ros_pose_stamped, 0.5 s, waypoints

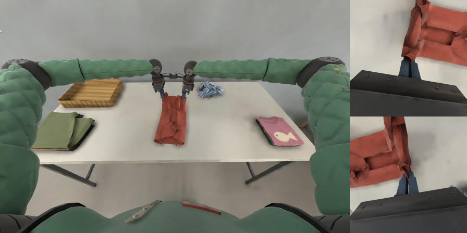R 780 -54 907, 3 17 -98, 99 -11 1, 5. L 793 84 907, -2 -17 -99, -99 12 0, 4. Base. Head 0 48. Camera 144 0 1426, 66 0 -75, 0 -100 0
right_pose: {position: {x: 0.7803, y: -0.0543, z: 0.9073}, orientation: {x: -0.741, y: -0.666, z: -0.068, w: 0.057}}
right_gripper: {position: 0.0046}
left_pose: {position: {x: 0.7934, y: 0.0843, z: 0.9071}, orientation: {x: 0.661, y: -0.745, z: 0.056, w: 0.065}}
left_gripper: {position: 0.0037}
base: {forward: 0.0000, left: 0.0000, turn_left: 0.000}
head: {pan: 0.001, tilt: 0.836}

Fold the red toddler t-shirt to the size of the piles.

right_pose: {position: {x: 0.7698, y: -0.0527, z: 0.9162}, orientation: {x: -0.741, y: -0.666, z: -0.067, w: 0.057}}
right_gripper: {position: 0.0000}
left_pose: {position: {x: 0.7839, y: 0.0875, z: 0.9159}, orientation: {x: 0.661, y: -0.745, z: 0.055, w: 0.066}}
left_gripper: {position: 0.0000}
base: {forward: 0.0001, left: 0.0005, turn_left: 0.001}
head: {pan: 0.001, tilt: 0.835}
